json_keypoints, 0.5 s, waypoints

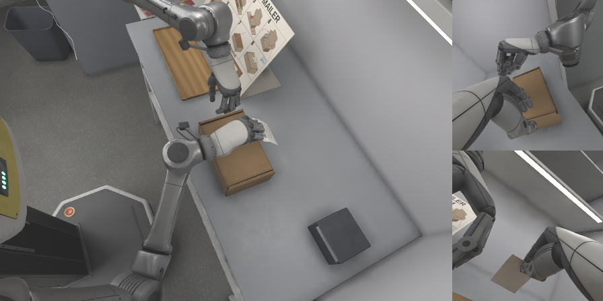R 653 -49 984, 82 -1 -57, 57 -10 82, 0, tips 17 44 134, 18 56 135, 7 47 69, -11 45 61. L 595 96 942, -15 1 -99, -19 98 3, 27, tips 15 -29 134, 25 -72 136, 6 -72 135, -11 -73 131. Base. Camera 361 -311 1622, 26 34 -90, 90 -42 10
{"right": {"points": [554.2, -48.1, 1052.2, 647.3, -48.4, 975.7, 658.6, -50.4, 992.1], "thumb": [17.4, 43.8, 134.0], "index": [18.1, 55.6, 135.4], "middle": [6.9, 47.4, 69.5], "ring": [-11.2, 45.3, 61.2]}, "left": {"points": [612.7, 95.0, 1060.8, 590.8, 119.0, 942.9, 599.6, 72.6, 941.3], "thumb": [14.9, -28.8, 134.5], "index": [24.6, -72.3, 135.6], "middle": [6.3, -71.9, 135.4], "ring": [-11.4, -72.8, 131.2]}, "base": [0.0, 0.0, 0.000]}

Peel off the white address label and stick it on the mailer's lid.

{"right": {"points": [486.4, -55.0, 1038.5, 588.2, -50.7, 974.3, 597.4, -54.4, 991.7], "thumb": [18.5, 53.8, 129.7], "index": [19.7, 45.9, 131.8], "middle": [6.9, 48.4, 68.2], "ring": [-11.1, 46.0, 60.0]}, "left": {"points": [612.6, 94.7, 1060.8, 590.7, 118.8, 942.9, 599.5, 72.4, 941.2], "thumb": [15.3, -28.7, 133.7], "index": [24.7, -72.0, 135.9], "ring": [-11.4, -73.1, 131.2]}}
